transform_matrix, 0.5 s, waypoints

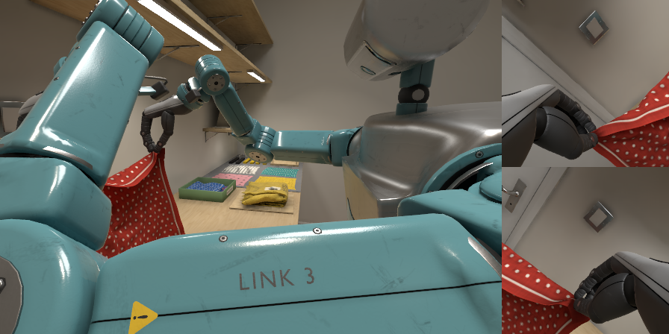R 596 -136 1129, 21 0 -98, 98 1 21, 0, tips 16 44 123, 22 56 125, 4 55 124. L 594 123 1129, 21 1 -98, -98 0 -21, 1, tips 16 -41 122, 21 -56 125, 4 -59 124. Base. Camera 245 406 1220, 20 -96 -22, -98 -21 1
right matrix: -0.011 0.977 0.211 0.596 1.000 0.011 -0.002 -0.136 -0.004 0.211 -0.977 1.129; gripper: 0.000; thumb: 0.016 0.044 0.123; index: 0.022 0.056 0.125; middle: 0.004 0.055 0.124
left matrix: 0.004 -0.978 0.210 0.594 -1.000 -0.003 0.005 0.123 -0.004 -0.210 -0.978 1.129; gripper: 0.001; thumb: 0.016 -0.041 0.122; index: 0.021 -0.056 0.125; middle: 0.004 -0.059 0.124
base: 0.000 0.000 0.000

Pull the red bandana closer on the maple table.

right matrix: -0.010 0.977 0.213 0.598 1.000 0.011 -0.002 -0.136 -0.004 0.213 -0.977 1.148; thumb: 0.017 0.052 0.119; index: 0.020 0.049 0.122; middle: 0.004 0.053 0.123
left matrix: 0.004 -0.977 0.212 0.596 -1.000 -0.003 0.006 0.123 -0.005 -0.212 -0.977 1.147; gripper: 0.000; index: 0.021 -0.056 0.124
